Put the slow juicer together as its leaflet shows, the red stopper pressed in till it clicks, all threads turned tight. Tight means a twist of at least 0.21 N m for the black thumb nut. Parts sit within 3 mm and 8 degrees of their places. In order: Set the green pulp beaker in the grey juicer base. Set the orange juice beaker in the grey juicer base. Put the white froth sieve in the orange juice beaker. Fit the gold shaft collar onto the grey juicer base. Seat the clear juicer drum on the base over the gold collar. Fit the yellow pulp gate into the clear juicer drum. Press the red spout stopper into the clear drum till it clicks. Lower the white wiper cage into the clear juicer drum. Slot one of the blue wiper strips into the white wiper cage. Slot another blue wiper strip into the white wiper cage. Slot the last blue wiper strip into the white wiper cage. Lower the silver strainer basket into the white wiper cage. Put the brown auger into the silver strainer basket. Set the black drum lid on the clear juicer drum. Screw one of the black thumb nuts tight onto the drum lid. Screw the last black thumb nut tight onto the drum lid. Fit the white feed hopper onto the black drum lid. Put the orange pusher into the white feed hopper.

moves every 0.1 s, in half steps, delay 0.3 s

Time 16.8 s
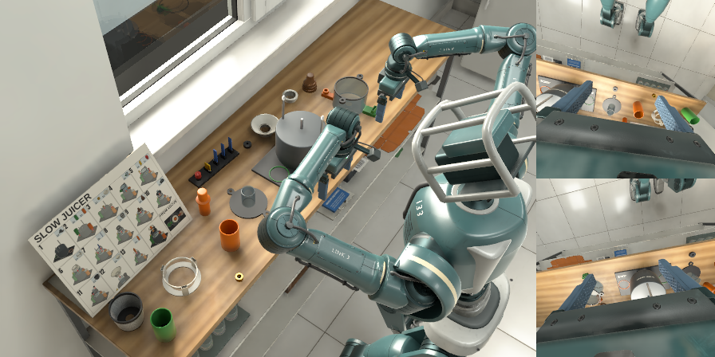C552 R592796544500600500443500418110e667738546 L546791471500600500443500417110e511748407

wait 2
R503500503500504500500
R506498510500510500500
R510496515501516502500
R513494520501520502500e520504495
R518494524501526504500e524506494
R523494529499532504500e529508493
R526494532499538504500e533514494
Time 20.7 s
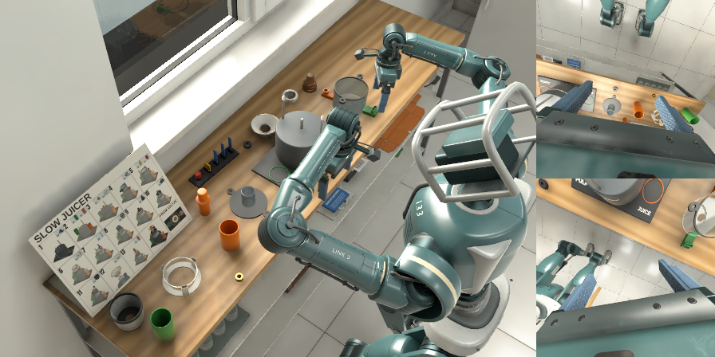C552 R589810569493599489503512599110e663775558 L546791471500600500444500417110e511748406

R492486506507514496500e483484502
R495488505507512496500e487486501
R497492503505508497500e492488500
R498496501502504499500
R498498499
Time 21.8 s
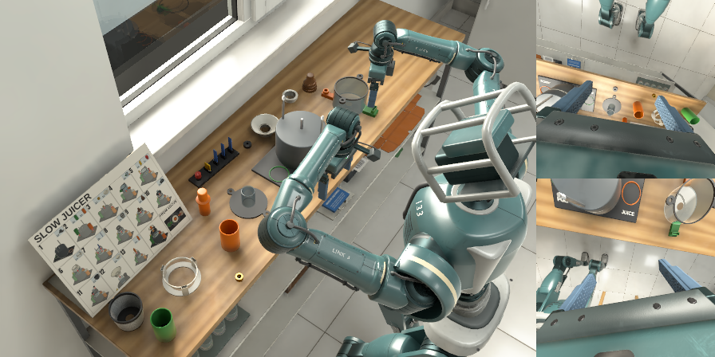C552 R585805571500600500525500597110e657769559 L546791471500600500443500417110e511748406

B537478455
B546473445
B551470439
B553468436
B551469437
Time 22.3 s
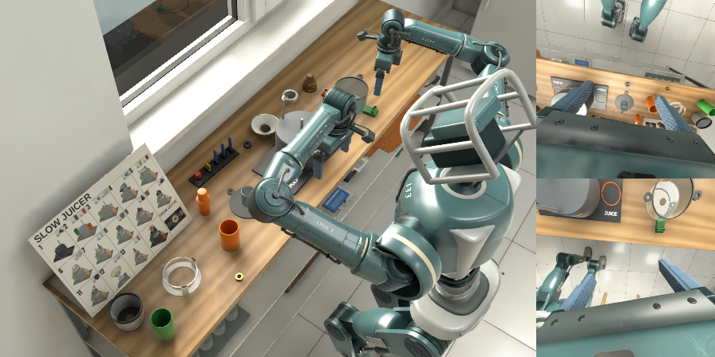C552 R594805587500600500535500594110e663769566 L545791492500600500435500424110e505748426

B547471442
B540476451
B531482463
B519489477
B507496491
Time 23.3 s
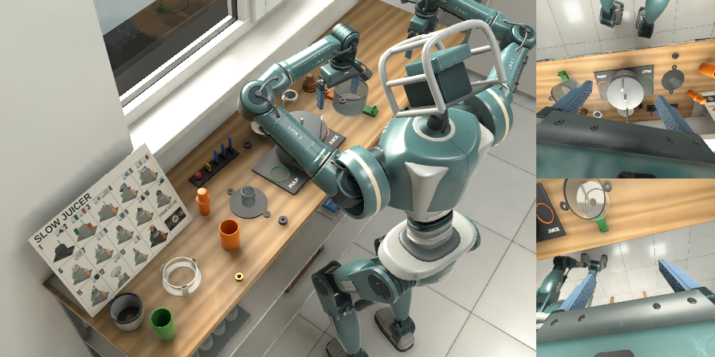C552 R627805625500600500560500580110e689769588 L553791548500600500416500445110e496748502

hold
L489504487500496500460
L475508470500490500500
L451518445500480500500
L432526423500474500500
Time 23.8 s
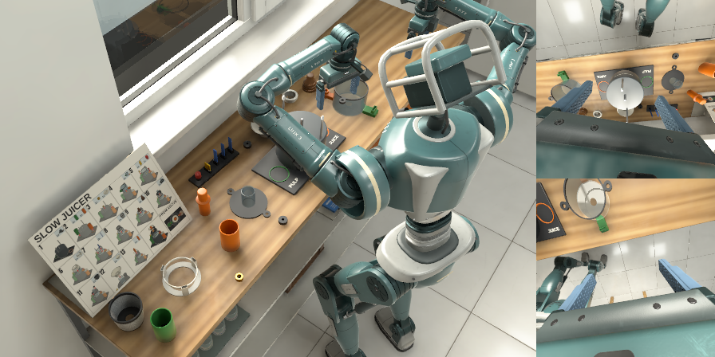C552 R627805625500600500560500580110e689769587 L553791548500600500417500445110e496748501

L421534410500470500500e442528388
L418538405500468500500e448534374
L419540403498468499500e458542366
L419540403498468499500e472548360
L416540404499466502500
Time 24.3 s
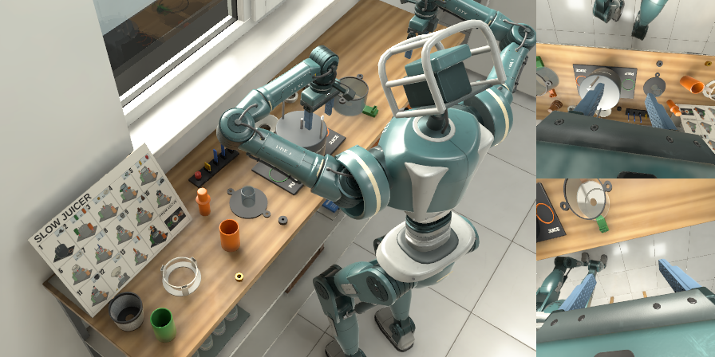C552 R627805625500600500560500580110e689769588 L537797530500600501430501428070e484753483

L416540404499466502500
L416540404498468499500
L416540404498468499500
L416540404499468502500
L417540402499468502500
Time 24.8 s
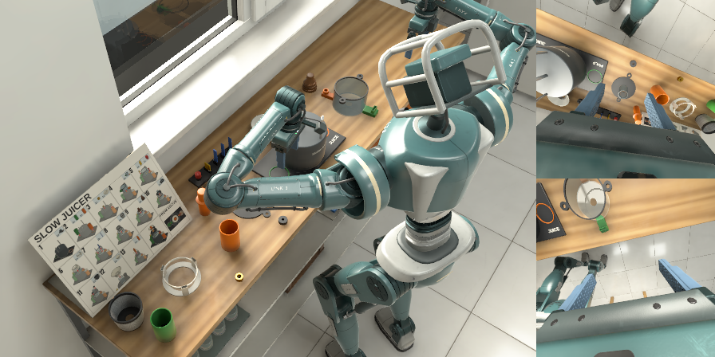C552 R627805625500600500560500580110e689769588 L515808504500600501455501411070e478766445

L417540402499468502500e583548388
L414540404498468501500e581542408
L414540406498468499500e575532429
L414540404500466500500e575508440
L415542402499466502500
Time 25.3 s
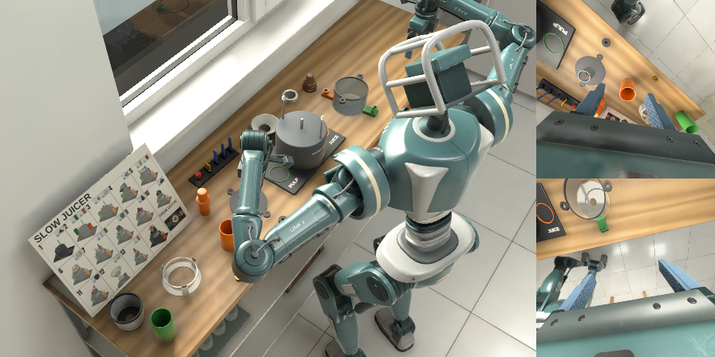C552 R627805625500600500560500580110e689769588 L494819478500600501484501401070e495781408

L414540404499468502500
L414540404499468502500
L413540403499468502500e525504486
L413540403499468502500e512506493
L413540403499468502500e500504500
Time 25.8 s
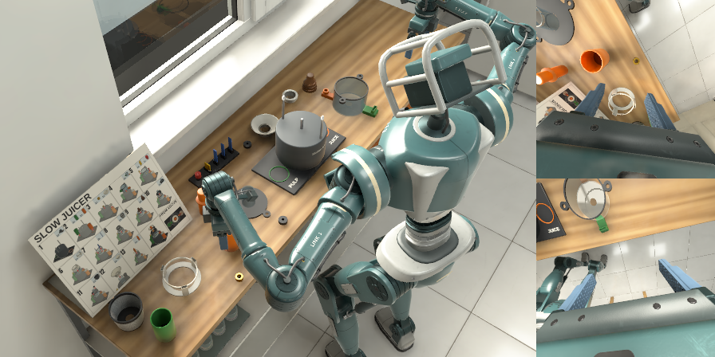C552 R627805625500600500560500580110e689768588 L472830453501600501514500401070e513784393

L414540404498466501500e488500507
L414540404498468501500e478500513
L414540406499468502500e470504519
L419538409499470502500e465504523
L435530428499476502500e462500525
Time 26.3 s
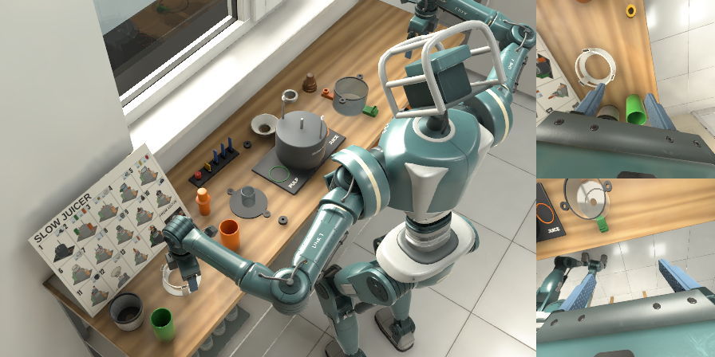C552 R627805625500600500560500580110e689769588 L452840430501600500540500408070e516785391

L454520450498482501500e467498522
L471508476
L488502492499498502500
hold
hold
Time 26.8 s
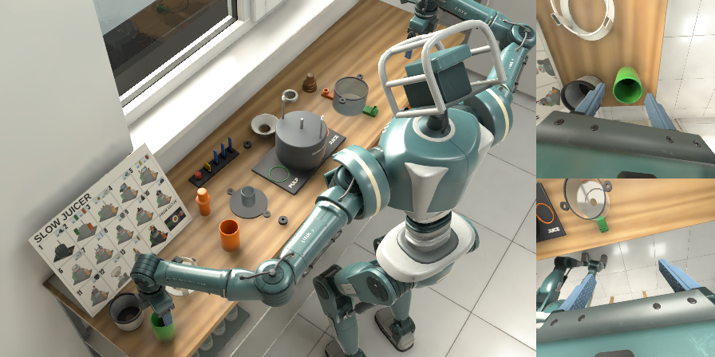C552 R627805625500600500560500580110e689769588 L434849408501600500562500421070e507785397

hold
L501502498
L504506495
L504518493
L504530495
L501540498
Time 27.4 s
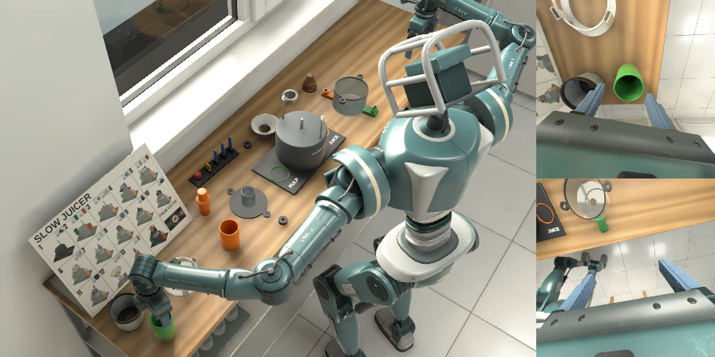C552 R627805625500600500560500580110e689769588 L433849407500600500562500421070e507785398

L500542500
L500534500
L500522500499500502484e498510501
hold
L500502500
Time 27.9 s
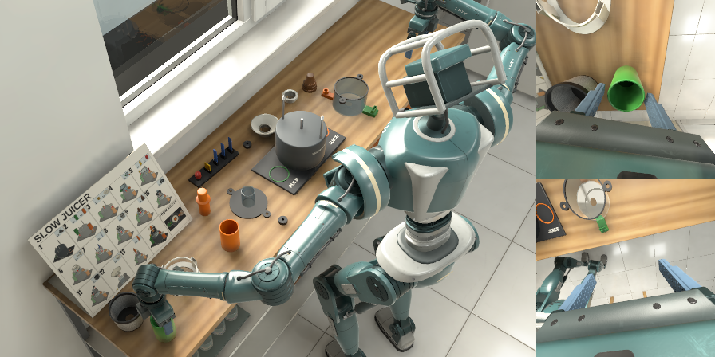C552 R627805625500600500560500580110e689769588 L434858407500600500562500421070e506786398

hold
L500498500
L500488500
L503474505498500499495
L513450522
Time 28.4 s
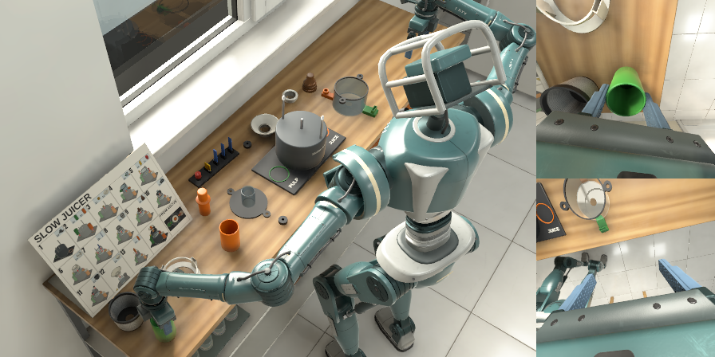C552 R627805625500600500560500580110e689769588 L434860407499600500562500421058e506787398

L527430547501500498500
L544418572e528494481
L555418596e523500485
L560428606e513496491
L563444609e500498500
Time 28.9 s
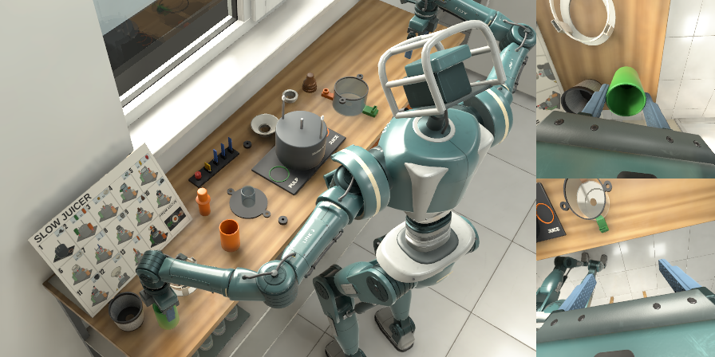C552 R627805625500600500560500580110e689769588 L438848413500600499562500421058e509785396

L563466611e493498504
L562484613e480496513
L564498613e475498516
L564500613e464494525
L562502613e456492533
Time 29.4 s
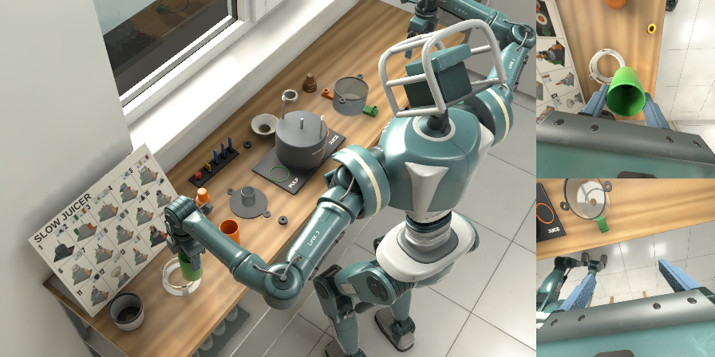C552 R627805625500600500560500580110e689768588 L454833441499600499562500422058e511784394

L562502613e450492540
L562500613
L563500611
L563500609
L563500609
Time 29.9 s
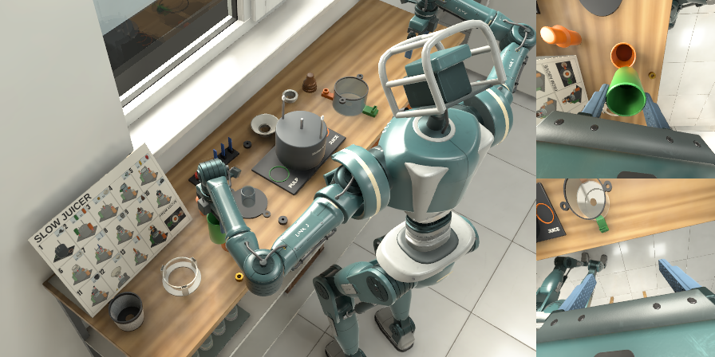C552 R627805625500600500560500580110e689769588 L471833471499600499562500422058e501783402

L563502611
L563506611
L561516610e454482620
L561530610e463486627
L561540608e475494634
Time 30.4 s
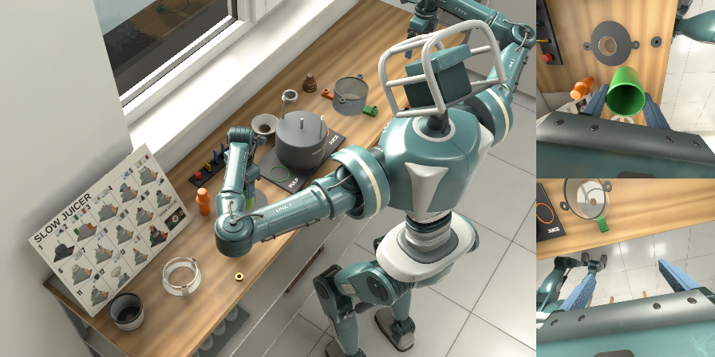C552 R627805625500600500560500580110e689769588 L487833501499600499562500421058e484777424

L561544608e489502638
L560544606
L554542598
L540532573
L525520546
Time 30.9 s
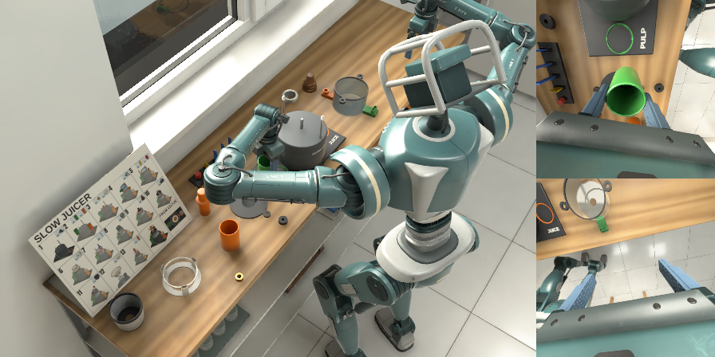C552 R627805625500600500560500580110e689769588 L504843530499600499562499421058e476775459

L509508521
L502502507
hold
hold
L498500499
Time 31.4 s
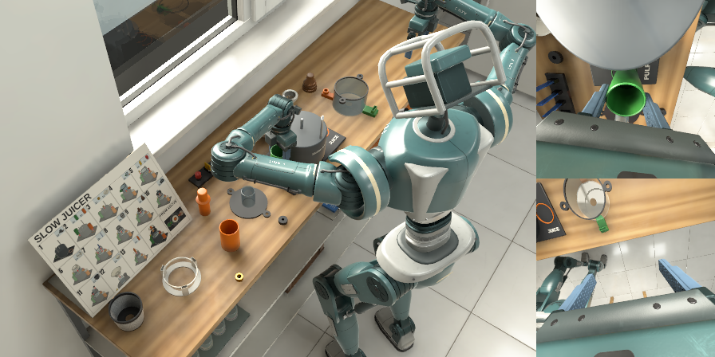C552 R627805625500600500560500580110e689769588 L512849544499600499562500421058e479778479

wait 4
L499502504
L500508506
L502520509499500502500
L500530506
L499532504
L499528502502498501500
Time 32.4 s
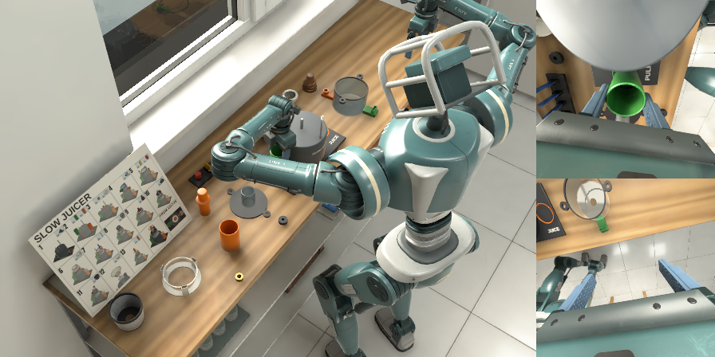C552 R627805625500600500560500580110e689769588 L512850544499600500562500422058e479778480

L500518500
hold
L500502500
hold
hold
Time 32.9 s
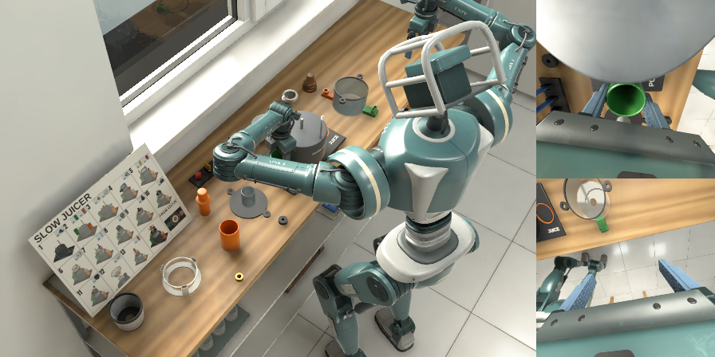C552 R627805625500600500560500580110e689769588 L512857545498600500563501422058e480782482

L500502500500500500510
L500502500500500500509
hold
hold
L500492500
L500480500
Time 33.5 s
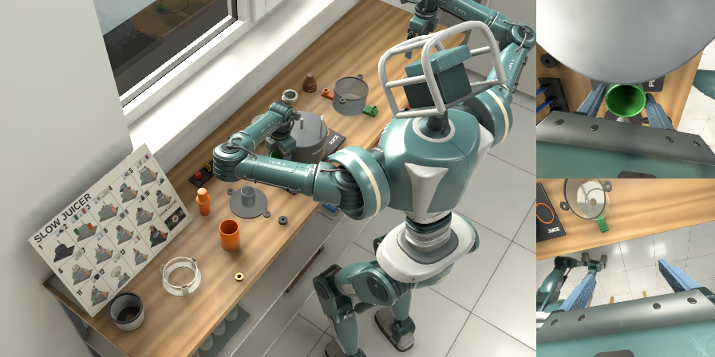C552 R627805625500600500560500580110e689769588 L512857545499600500563501422067e480782482

L500464500
L501452498
L498456493
L492476485
L479494465e492490462
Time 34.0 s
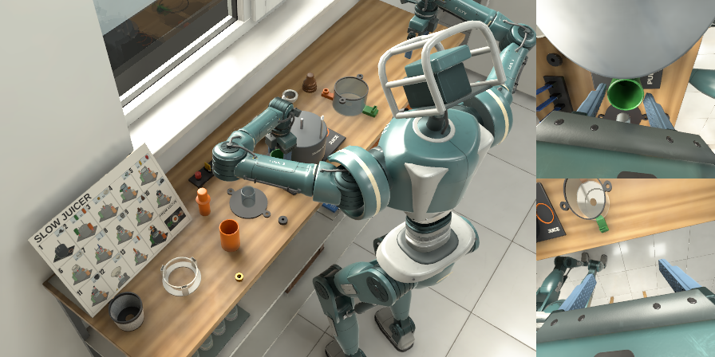C552 R627805625500600500560500580110e689769588 L512852545498600500563501422067e479780481

L462502436e485492425
L448504409500502500504
L442506395
L439508392
L439508392499500498500
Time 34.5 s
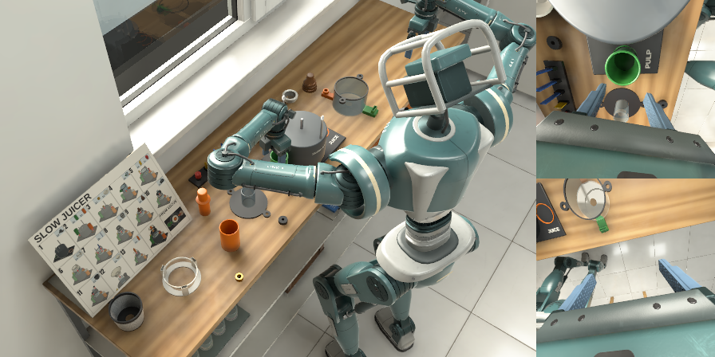C552 R627805626500600500560500580110e689769588 L506847535498600500563501422067e477777471

L439506390
L439506390
L437506389
L437506391
L444504402
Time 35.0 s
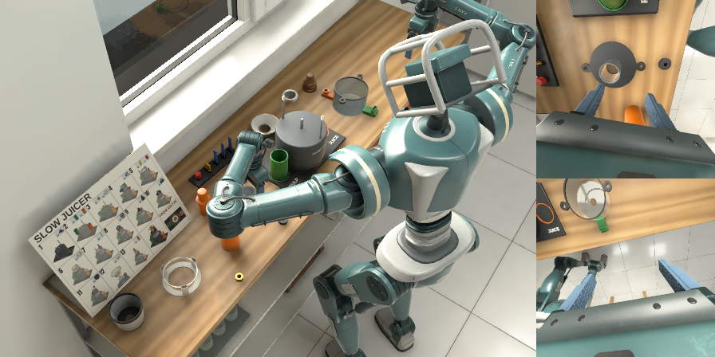C552 R627805625500600500560500580110e689769588 L490849506500600500562500421071e479778437

L455504421e546506438
L471504448e530508465
L486502475
hold
L498500499
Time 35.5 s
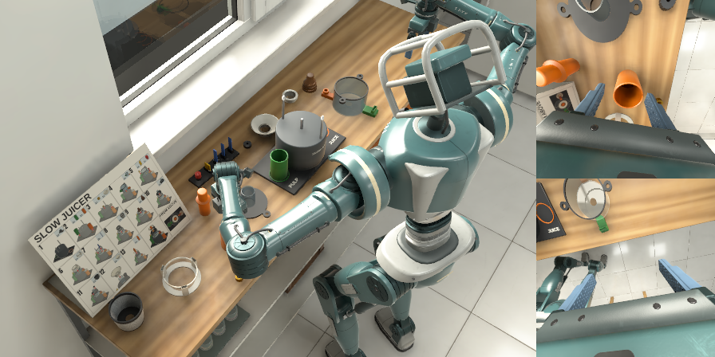C552 R627805625500600500560500580110e689769588 L476850481500600500562500422071e492779411

hold
hold
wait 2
L502508499
L505520497501500498500
L505534497
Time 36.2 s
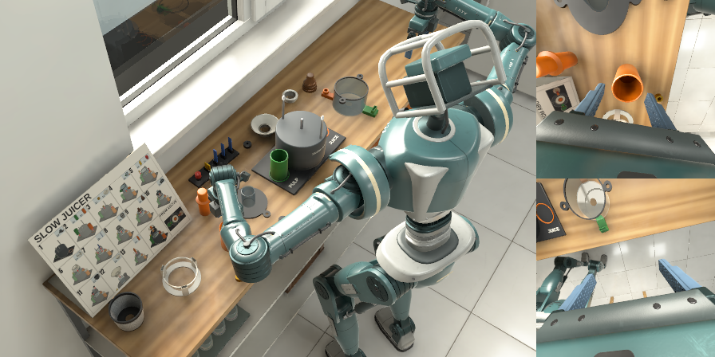C552 R627805625500600500560500580110e689769588 L475850479500600500562500422071e494780409

L502542499
L500536500
L500524500500500500483
L500512500
hold
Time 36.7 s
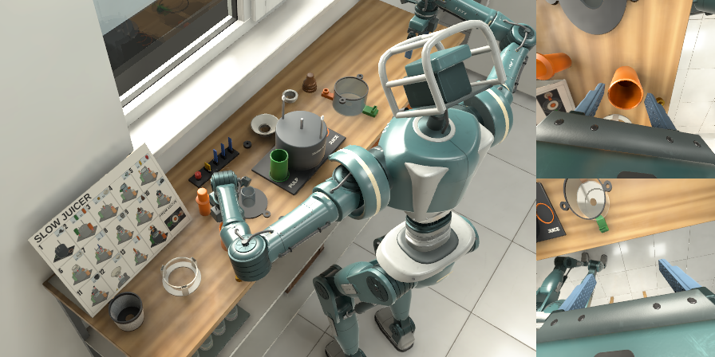C552 R627805625500600500560500580110e689769588 L475855478501600500562500421071e493779410

hold
L500500500
L500492500500500500495
L503480505
L515462523
L528446543
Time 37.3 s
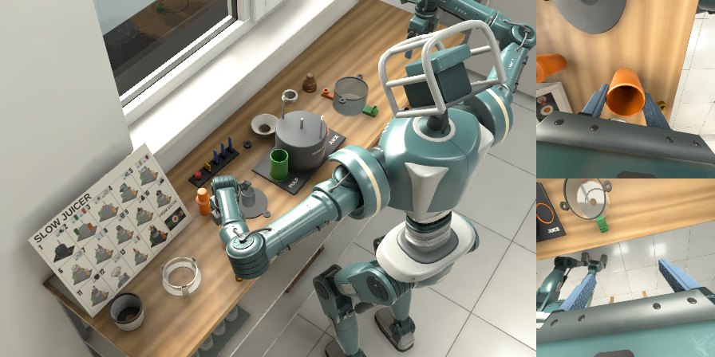C552 R627805625500600500560500580110e689769588 L475860478501600500562500421058e493779411

L545438570
L559436593
L566434605
L568434606e450480607
L568436606e457472617
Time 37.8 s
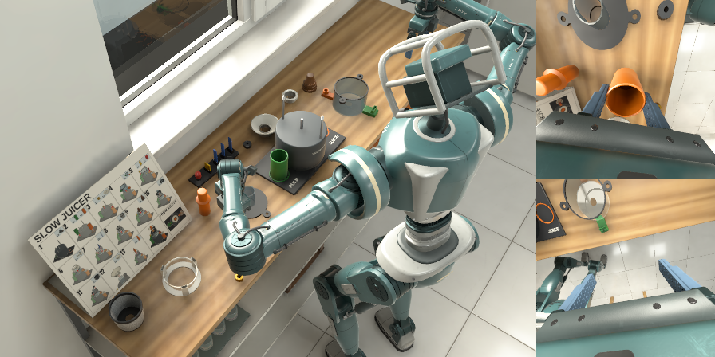C552 R627805625500600500560500580110e689769588 L481849487500600500562500421058e490779415

L568436606e466468623
L566436605e479464629
L568434606e492460633
L568434606e506456630
L568438606
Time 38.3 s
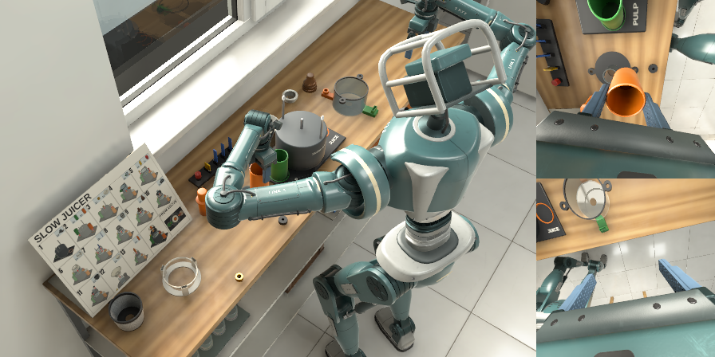C552 R627805625500600500560500580110e689769588 L499832515500600500562500421058e477774444

L568448606
L568462606
L568478606
L568492606
L568500608
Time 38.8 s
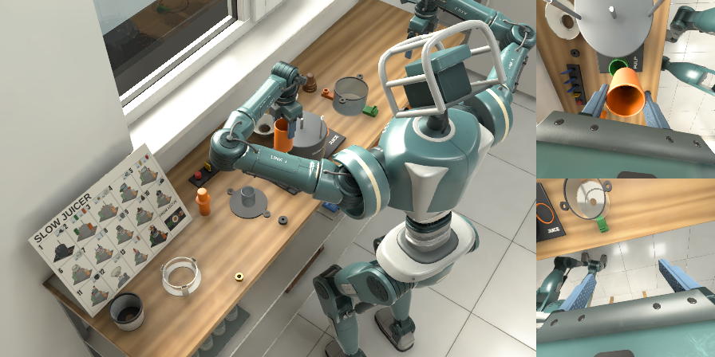C552 R627805625500600500560500580110e689769588 L517815544500600499562499422058e480763479

L566502607e573496597
L566506607e583496591
L564512605
L557536595
L547562579
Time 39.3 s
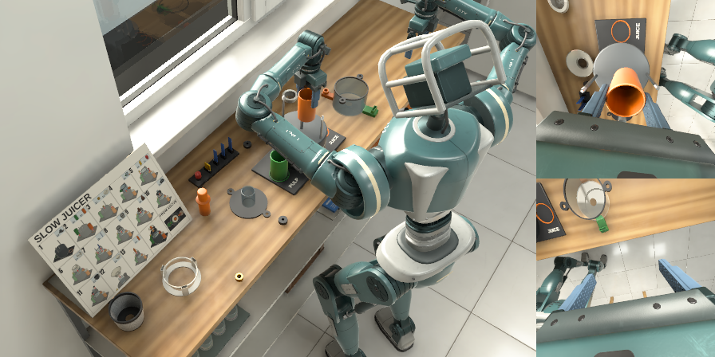C552 R627805625500600500560500580110e689769588 L535812572501600499562499422058e497760509

L529584552504500501500
L512596526
L500602508
L498600501
L498584499
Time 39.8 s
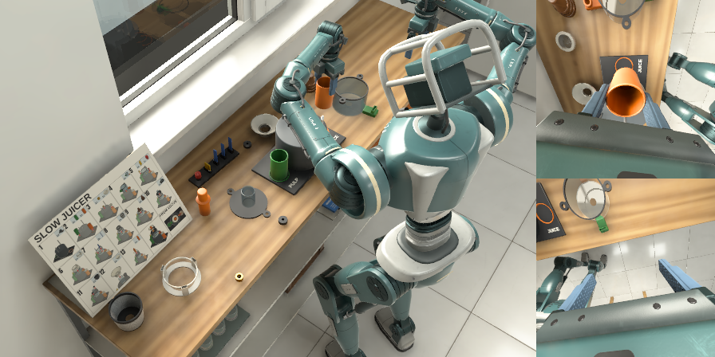C552 R627805626500600500560500580110e689769588 L550824595500600500562500422058e518767527

L498564499
L498536499
L498514499
hold
L500500500
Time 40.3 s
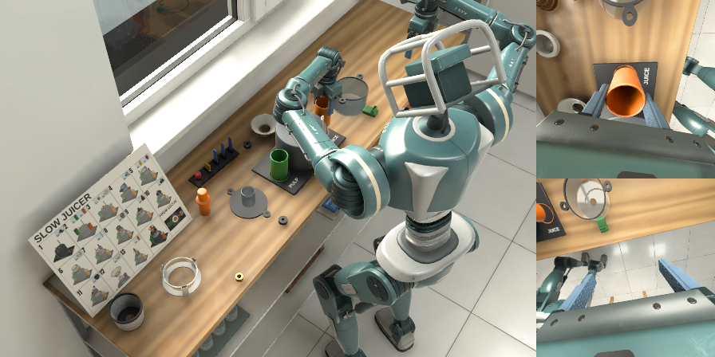C552 R627805625500600500560500580110e689769588 L550847596500600501562500422058e519779528

hold
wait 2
L497502497
L495506495
L493516494
L495526495
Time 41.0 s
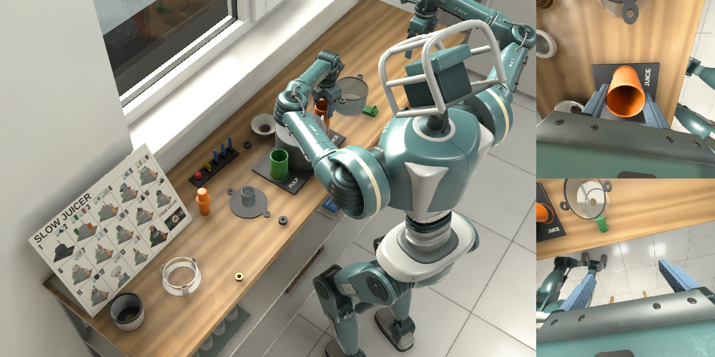C552 R627805625500600500560500580110e689769588 L550849596500600501562501422058e519780528

L497530495
L499528498
L500520500
L500512500
hold
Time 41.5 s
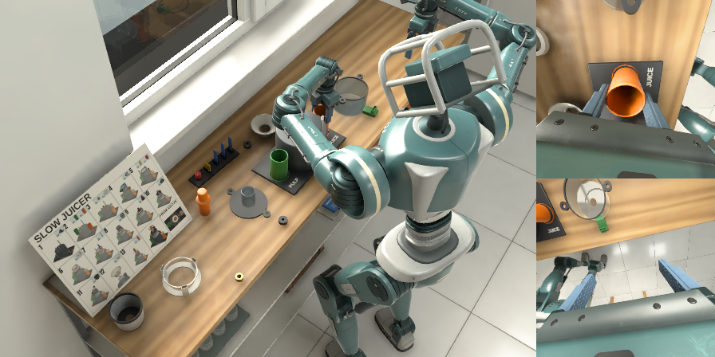C552 R627805625500600500560500580110e689769588 L549855594500600501562500422058e518783528

hold
L500500500
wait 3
L500500500500500500510
L500500500500500500509
hold
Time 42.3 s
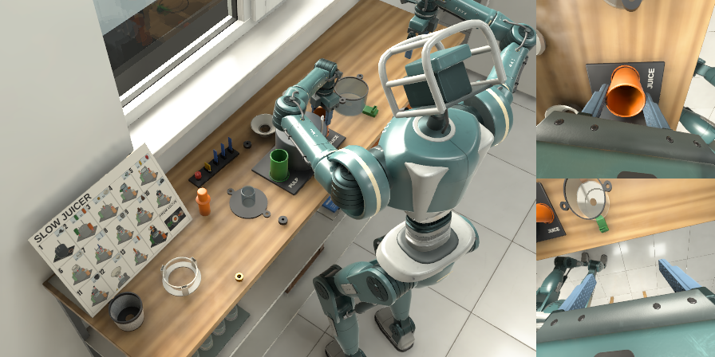C552 R627805625500600500560500580110e689769588 L549857594500600501562500422058e518784528

hold
R494500500500500500461 L500496500
R477500502503500503500 L500486500
R450500507506500508500 L498468499
R416500512509500513500 L498446499
R388502517512500518500 L495428495
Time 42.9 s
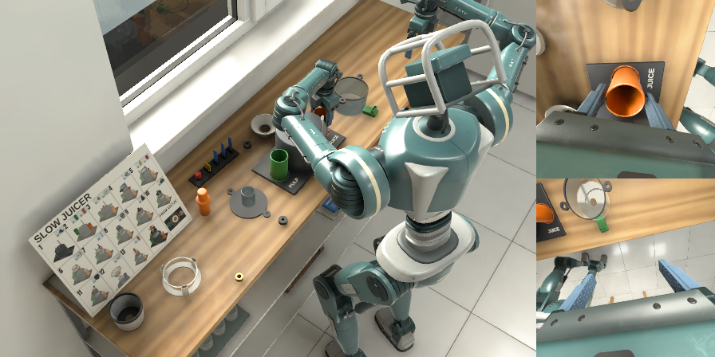C552 R627805625500600500560500580108e689769588 L549856594500600501562500422067e518784528

R373510517515500521500 L486418482
R371526518515500521500 L469420460
R371550518517500521500 L450430434
R368572520517500521500 L432450415498500499469
R368584520515500521500e427532515 L425472405
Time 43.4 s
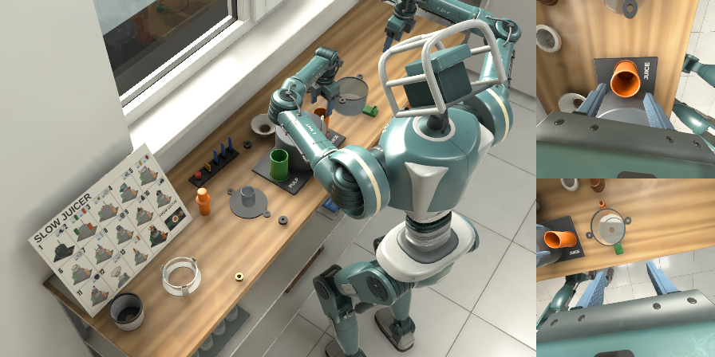C552 R603806629488599509560500580071e676768593 L547841592500600501562501422067e514776526

R368590520515500521500e420536511 L424492400
R370592520517500521500 L425508396
R371592518516500523500 L427518395
R371592518516500523500 L427528395e443504389
R372592519517500521500 L432538392
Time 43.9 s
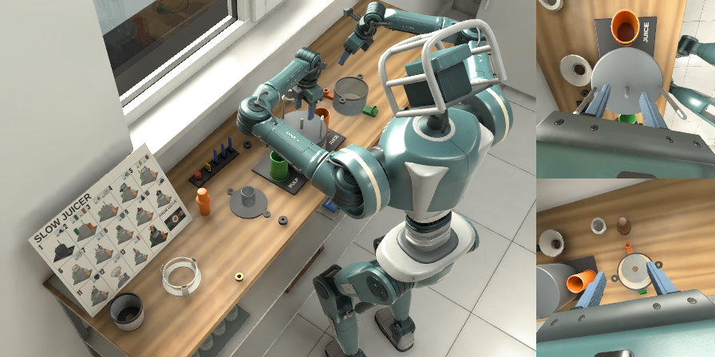C552 R569824634470593522560500580071e656775598 L530829571500600501562501422047e493768506

R377592518515500521500 L437542391
R392590516514500518500 L439544392
R424588512511500513500 L441544390
R459576507 L446544388
R484554504503500503500 L450544387
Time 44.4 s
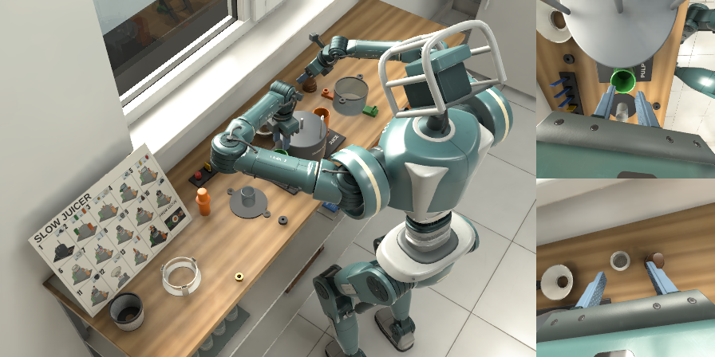C552 R538846639455583533560500580071e629791595 L514836545500600501562501422036e478771476

R497530503 L455542386
R501514502 L458542383
L460542381
L464542380
L466542381
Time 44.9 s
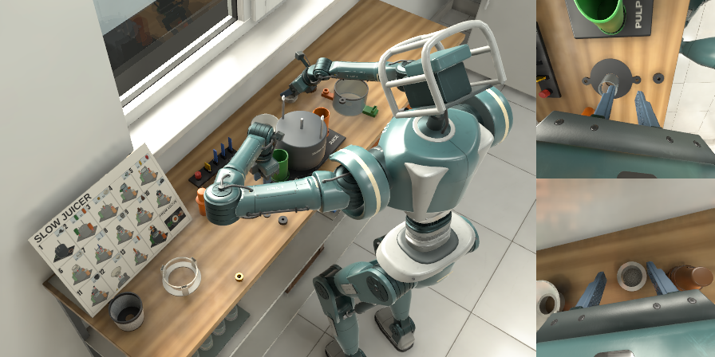C552 R523865641449577538560500580071e615801586 L499848515500600501562500421036e478778442

L469544379
L472544376e582498406
L472542376499500502500e585494416
L474540383e579490432
L480534399e561490452
